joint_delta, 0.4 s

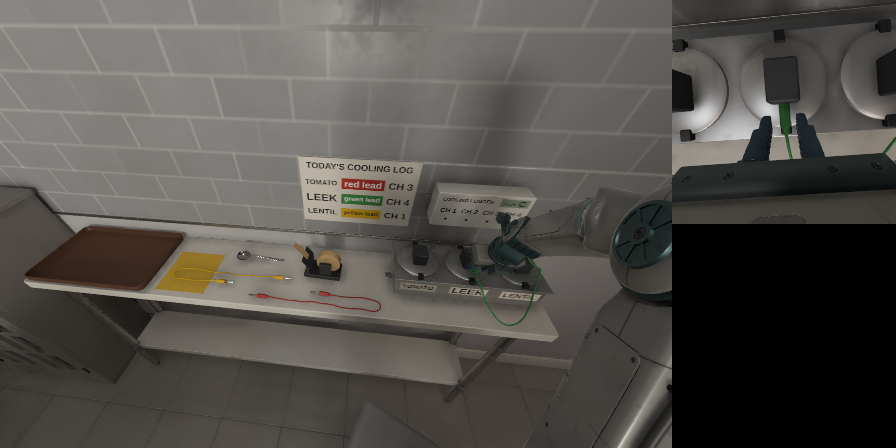R joints -3 24 4 112 16 22 -33, 601 83 971, 37 17 -91, 42 -91 0, 27. Torso joints 518. Camera -4 194 1538, 65 39 -66, 51 -86 0

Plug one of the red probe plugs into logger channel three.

R516440576549514528409500
